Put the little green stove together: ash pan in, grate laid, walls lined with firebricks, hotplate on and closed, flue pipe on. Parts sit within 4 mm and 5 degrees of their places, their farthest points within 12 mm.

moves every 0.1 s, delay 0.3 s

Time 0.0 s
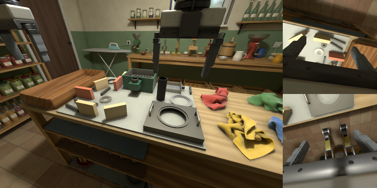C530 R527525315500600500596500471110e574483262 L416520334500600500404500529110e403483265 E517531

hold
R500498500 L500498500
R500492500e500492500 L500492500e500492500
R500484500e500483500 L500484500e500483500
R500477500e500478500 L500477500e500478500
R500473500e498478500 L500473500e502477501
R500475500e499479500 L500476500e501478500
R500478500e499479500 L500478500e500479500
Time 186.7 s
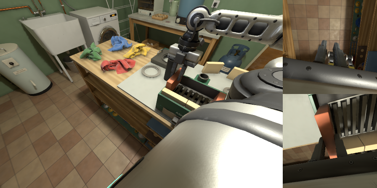C549 R541578337492599490577500436024e608526306 L398550266484597521578500562017e387509186 E462550

R500507500
R501501500
hold
hold
R500501499500500500514
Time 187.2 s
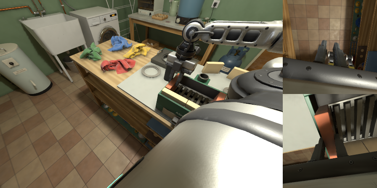C549 R541587337492599490577500436024e607526307 L398550266484597521578500562017e387509186 E462550

hold
hold
hold
R501494501
R501485502e501505500
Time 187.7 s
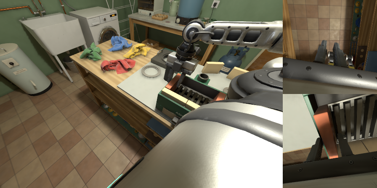C549 R541587337492599490577500436038e608526307 L398550266484597521578500562017e387509186 E462550

R504479503500501500500e501504498
R508477504500502499500
R519481507501507498508
R533488511502513497500
R545494514503517496500
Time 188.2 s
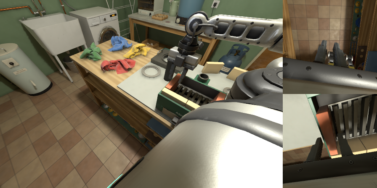C549 R542582338492599490577500436038e608527306 L398550266484597521578500562017e387509186 E462550

R551499515503519495500
R552502515503521495500
R552504515504521495500
R552505516505521496500e506495479
R553505516505521496500e505498482
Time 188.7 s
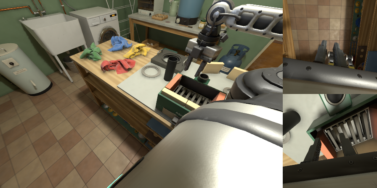C549 R563576345497600496556499417046e613523295 L398551266484597521578500562017e387509186 E462550

R552505515505520497500e504498484
R552505515505520497500e503498487
R552505515505520497500e502500491
R552505515505521498500
R552504515506521498500
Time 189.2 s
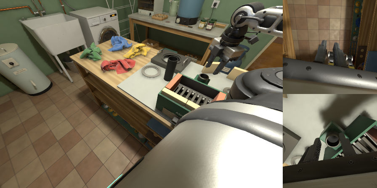C549 R591578353503600504520504402046e616521284 L398550266484597521578500562017e387509186 E462550

R552504515507520498500
R551504515507520498500
R551505515507520499500e499505507
R551506516507520499500e499509512
R551506516507520500500
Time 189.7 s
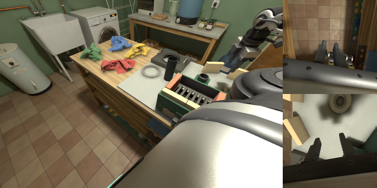C549 R616580360509599512486513402046e617520282 L398550266484597521578500562017e387508186 E462550

R550507516507519500500
R548510516507518500500
R538512514506514500500
R526513511504509500500
R513510507503505499500
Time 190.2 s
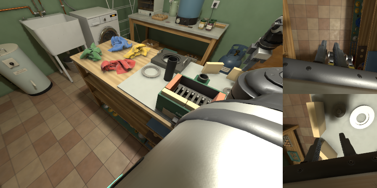C549 R647585369516597520449525418046e616524289 L398551266484596521578500562017e387509186 E462550

R505505504
R501501501500500500500
hold
hold
hold
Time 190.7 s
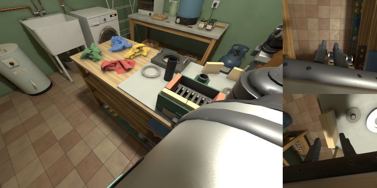C549 R657590373519595523439530427046e613528297 L398551266484597521578500562017e387509186 E462550

R501508503
R503517505
R504522507500499500500
R505523506
R504520504
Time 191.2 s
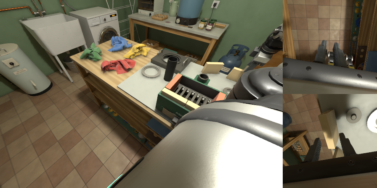C549 R657592374519596523439529426046e612528299 L398551266484596521578500562017e387509186 E462550

R503514503
R502507502
hold
hold
R500500500500500500460
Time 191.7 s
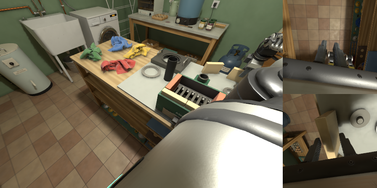C549 R659602376518596523439529426046e608532307 L398551266484597521578500562017e387509186 E462550

R500500500500500500460
R500500500500500500460
R500500501501500499490
R501501502501500499490
R501502501501500500490
